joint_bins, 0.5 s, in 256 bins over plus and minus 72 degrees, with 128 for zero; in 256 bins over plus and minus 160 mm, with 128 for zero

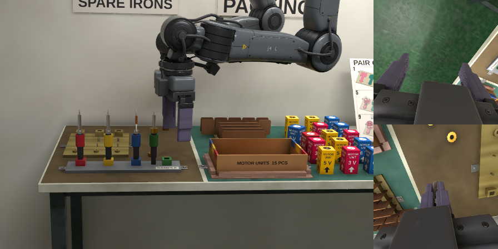R joints -29 5 -6 114 -12 -85 -54, 254 -207 128, 0 0 -100, 96 -27 0, 8. L joints -7 -5 8 110 -18 -102 9, 383 253 205, 0 0 -100, 0 -100 0, 94. Torso joints 648. Base. Camera 736 1310 528, -32 -91 -27, -94 33 3

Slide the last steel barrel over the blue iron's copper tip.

154 123 111 123 126 107 130 16 128 128 128 128 128 128 128 255 128 128 128 128
